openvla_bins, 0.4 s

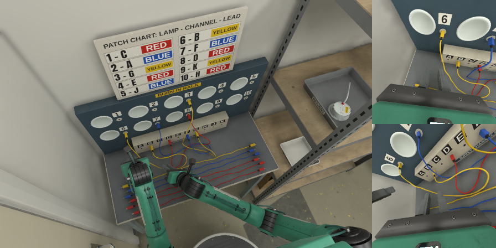R -94 204 1179, -62 -29 73, 75 8 66, 20. L -242 162 1116, -35 -12 93, 91 -27 31, 20. Base. Camera 2031, 1 -48 -88

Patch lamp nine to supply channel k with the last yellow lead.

184 119 123 140 138 184 46 127 148 130 133 108 87 46 128 128 128
